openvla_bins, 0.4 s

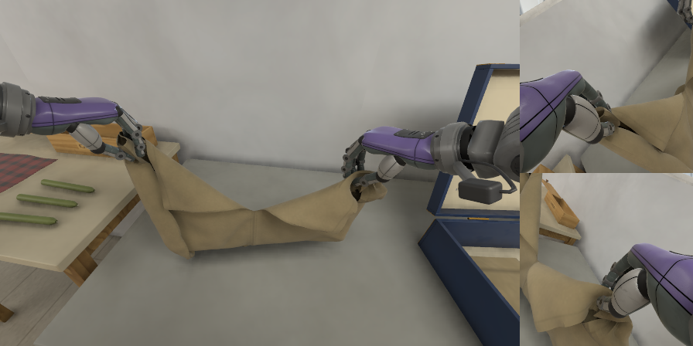R 177 9 399, -18 57 80, -53 -74 41, 3, tips 17 41 123, 21 59 124, 4 58 125, -13 56 121. L -233 -35 391, 21 58 78, -60 71 -37, 0, tips 15 -43 123, 21 -57 125, 4 -56 124, -12 -53 122. Base. Head 3 36. Camera 538, 0 -81 -59

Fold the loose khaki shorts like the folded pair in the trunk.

127 162 123 111 120 111 0 128 128 128 128 128 128 128 128 128 128 128 128 127 163 124 112 134 146 0 128 128 128 128 128 128 128 128 128 128 128 128 128 128 128 128 128
